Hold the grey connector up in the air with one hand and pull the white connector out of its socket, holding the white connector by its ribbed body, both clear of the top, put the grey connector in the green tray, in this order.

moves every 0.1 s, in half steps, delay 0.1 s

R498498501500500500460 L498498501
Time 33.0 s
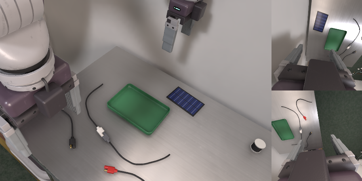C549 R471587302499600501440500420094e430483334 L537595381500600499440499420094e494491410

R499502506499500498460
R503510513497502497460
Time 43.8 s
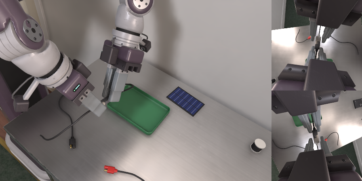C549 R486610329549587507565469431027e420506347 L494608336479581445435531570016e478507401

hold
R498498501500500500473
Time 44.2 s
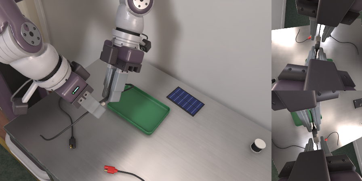C549 R486610329549587507565469431021e420505347 L494608336479581445435531570016e478507401

hold
hold
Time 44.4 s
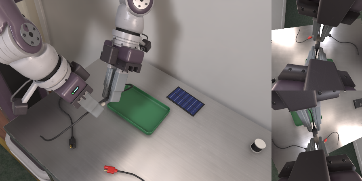C549 R486610329549587507565469431016e420505347 L494608336479581445435531570016e478507401

hold
hold
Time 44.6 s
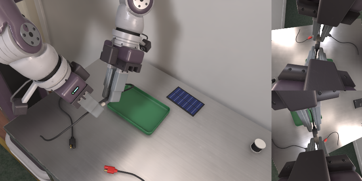C549 R486610329549587507566469431016e420505347 L494608336479581445435531570016e478507401

hold
R495498497498502501500
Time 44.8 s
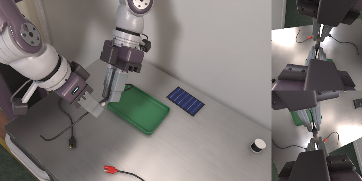C549 R486610329549587508566469431016e420505347 L494608336479581445435531570016e478507401

R488498492495502504500
R484498487494502505500
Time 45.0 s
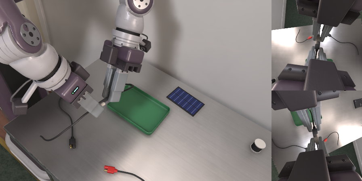C549 R485610329548587507566469431016e420505347 L493608335479580444435531570016e478507401

R482498484494504505500
R480500483
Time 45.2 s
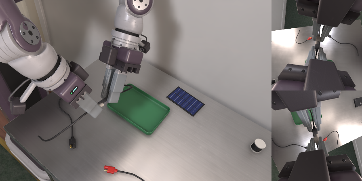C549 R485610328547588506566469431016e420504347 L493608335478580444435531570016e477508401

R482500484495504504500
R485498489
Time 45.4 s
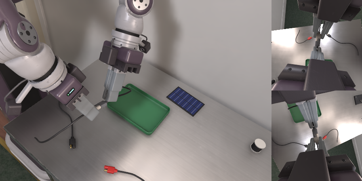C549 R483610326546588504565469431016e420504347 L493608335478580444435531570003e478507401

R484498487 L505500506500498497500
hold
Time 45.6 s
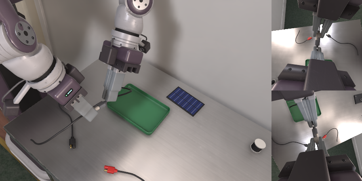C549 R482610326546589504565469431016e420504346 L493608335478580444435531570003e478507401

R489498493
L508498509
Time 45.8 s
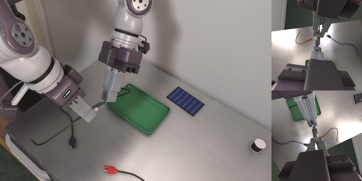C549 R482610325546589504565469431016e420504346 L492608335478580444435532570003e477508401

hold
hold
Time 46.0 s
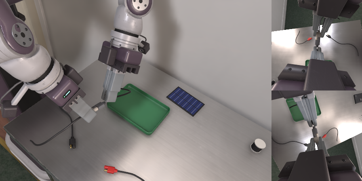C549 R482610325546589504565469431016e420504346 L492608335478580444435532570003e477508401

hold
hold
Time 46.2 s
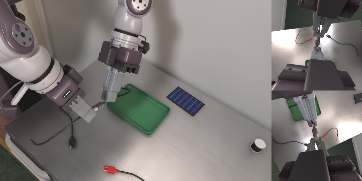C549 R482610325546589504565469431016e419504346 L492608335478580444435531570003e477508401

hold
L498498501500500500500
hold
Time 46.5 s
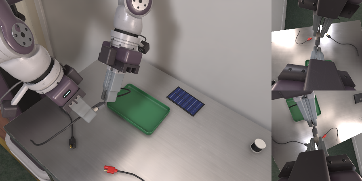C549 R482610325546589504565469431016e419504346 L492608335478580444435531570003e477508401

hold
hold
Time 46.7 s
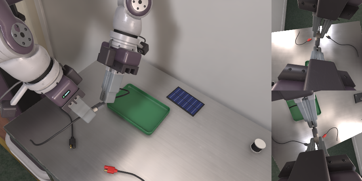C549 R481610325546589504565469431016e419503346 L491608334477579443436531570003e477508401

L498498501500500500500
hold
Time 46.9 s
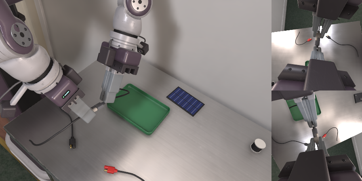C549 R481610325546589504565469431016e419503346 L491608334477579443436531570003e477508401

hold
hold
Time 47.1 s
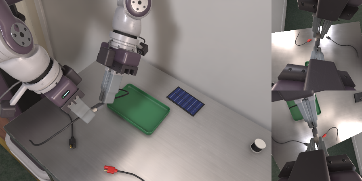C549 R481610325546589503565469431016e419503346 L491608334477579443436531570003e477508400

L498498501500500500500
hold
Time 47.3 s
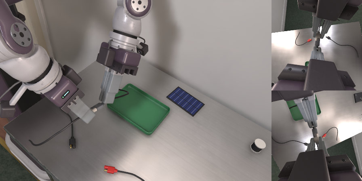C549 R481610325546589503565469431016e419503346 L491608334477579443436531570003e477508400

hold
hold
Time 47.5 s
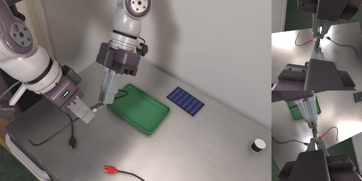C549 R481610324545589503565469431016e419503346 L491608333476579443436531570003e477508400

hold
L501498504500500500539
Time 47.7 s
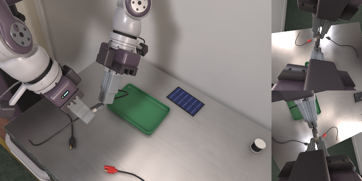C549 R481610324545589503565469431016e419503346 L491608333476579443436531570003e477508400

hold
hold
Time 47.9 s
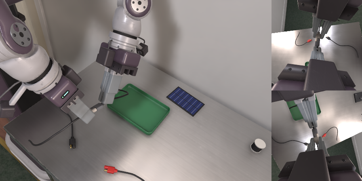C549 R481610324545589503565469431016e419503346 L491608333476578443436531570015e477508400

hold
hold
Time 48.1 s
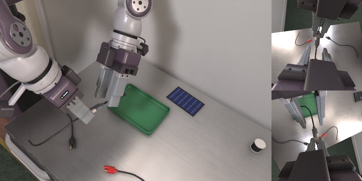C549 R481610324545589503565469431016e419503346 L491608334476578443436531570042e477508401

hold
hold
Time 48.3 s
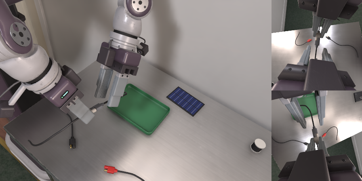C549 R481610324545589503565469431016e419503346 L491608334476579443436531570042e477508400

hold
hold
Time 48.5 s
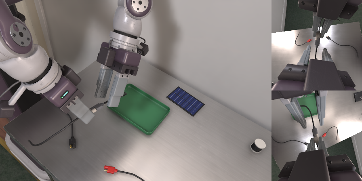C549 R481610324545589503565469431016e419503346 L491608334476579443436531570042e477508400

L505500506503498497500
L510502509502496496500
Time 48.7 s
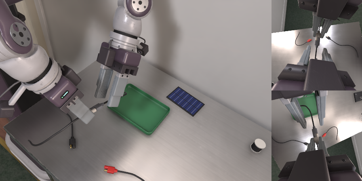C549 R481610324545589503565469431016e419503346 L491608334476579443436531570042e477508400

L502506499500498500500
L491508486497498503500
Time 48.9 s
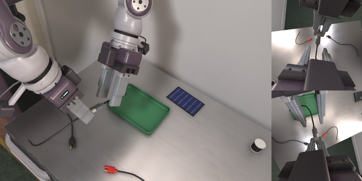C549 R481610324545589503565469431016e419503346 L492608335478579443435532569042e477508401

L488506486495500504500
L491502492
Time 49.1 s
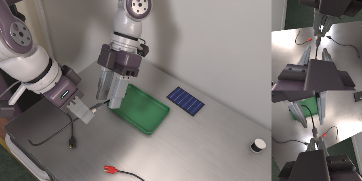C549 R481610324545589503565469431016e419503346 L492610333478579443434531569042e477510400

L495500497498500501500
hold
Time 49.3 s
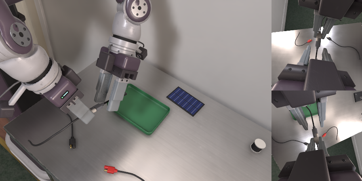C549 R481610324545589503565469431016e419503346 L491610332476578442434531569042e477511399

hold
L498498501500500500460
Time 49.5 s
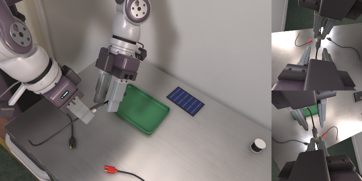C549 R481610324545589503565469431016e419503346 L491610332476578442434531568042e477511399

L498498501500500500460
L498498501500500500476
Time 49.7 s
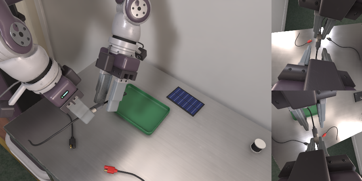C549 R481610324545589503565469431016e419503346 L491610332476578442434531568024e477511399

hold
hold
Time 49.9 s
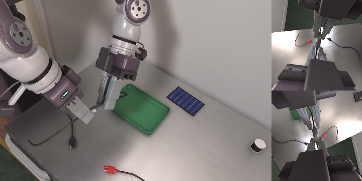C549 R481610324545589503565469431016e419503346 L491610332476578442434531568016e477511399

hold
hold
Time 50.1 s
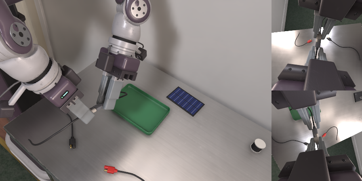C549 R481610324545589503565469431016e419503346 L490610332476578442434531568015e477511399

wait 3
L498498501500500500511
hold
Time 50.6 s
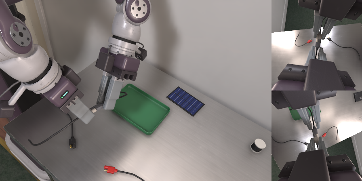C549 R481610324545589503565469431016e419503346 L491610332476578442434531568021e477511399

hold
hold
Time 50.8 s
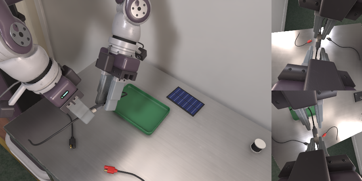C549 R481610324545589503565469431016e419503346 L490610331476578442434531568026e477511399

L496498498
L491496495497502503500
L486496493
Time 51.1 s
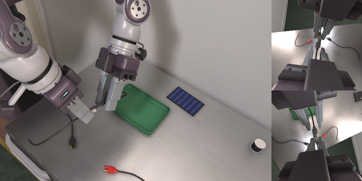C549 R481610324545589503565469431016e419503346 L490610331476578442434531568026e477511399

L486498493497502503500
L491498495497502503500
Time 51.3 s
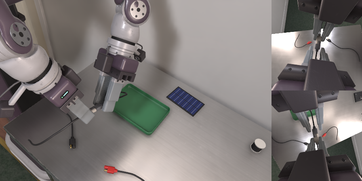C549 R481610324545589503565469431016e419503346 L489610330475577441434531569026e477511399

hold
L498498501
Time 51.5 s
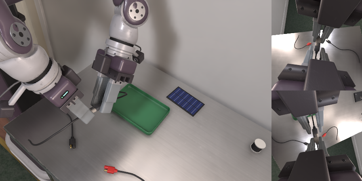C549 R481610324545589503565469431016e419503346 L488610329474576441434531569026e477512398

L498498501500500500473
hold
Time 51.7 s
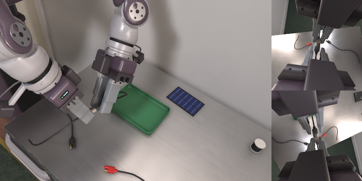C549 R481610324545589503565469431016e419503346 L488610329473576440434531569026e477512398

hold
hold
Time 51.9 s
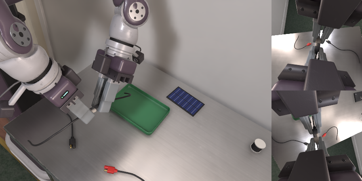C549 R481610324545589503565469431016e419503346 L488610329473576441434531569016e477512398

hold
hold
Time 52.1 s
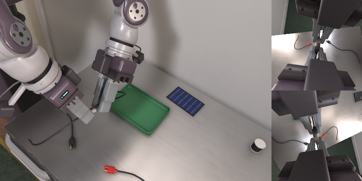C549 R481610324545589503565469431016e419503346 L488610329473576441434531569016e477512398

hold
hold
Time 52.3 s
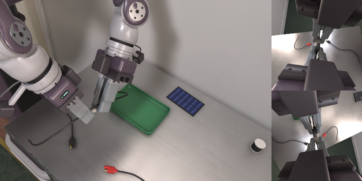C549 R481610324545589503565469431016e419503346 L488610329473576441434531569016e477512398

hold
hold
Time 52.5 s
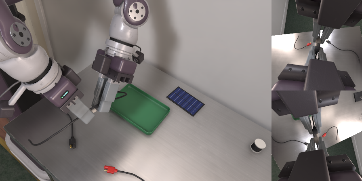C549 R481610324545589503565469431016e419503346 L488610329473576441434531569016e477512398

hold
hold
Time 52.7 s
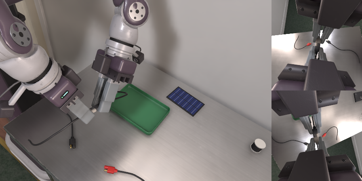C549 R481610324545589503565469431016e419503346 L488610329473576441434531569016e477512398

hold
hold
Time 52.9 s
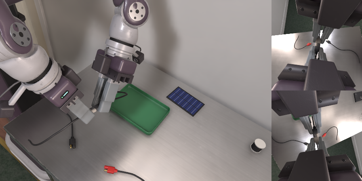C549 R481610324545589503565469431016e419503346 L488610329473576441434531569016e477512398

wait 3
R493498498498500501500
R488498492497500503500
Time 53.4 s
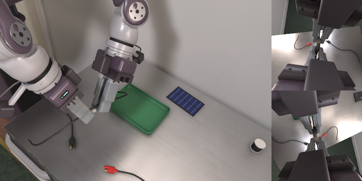C549 R481610324545589503565469431016e419503346 L488610329473576440434531569016e477512398

R483498488497502505500
R480498485495504507500
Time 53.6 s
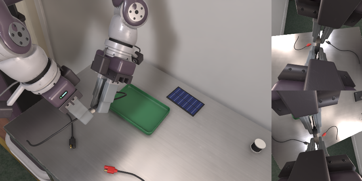C549 R480610323544590502566469431016e419502345 L487610328472575440435531569016e476512398

R479498484494504505500
R479498484 L509498511500498497500
